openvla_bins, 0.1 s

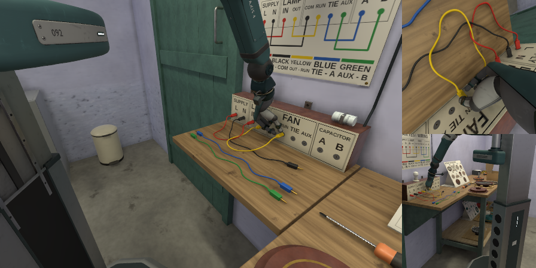R 273 -12 695, 68 73 6, -33 24 91, 7, tips 16 31 124, 16 63 125, 7 44 64. Base. Camera 368, -2 -89 -45

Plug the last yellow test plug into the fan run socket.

127 128 123 133 139 131 32 128 129 129 128 127 128 128 128 132 128 128 128
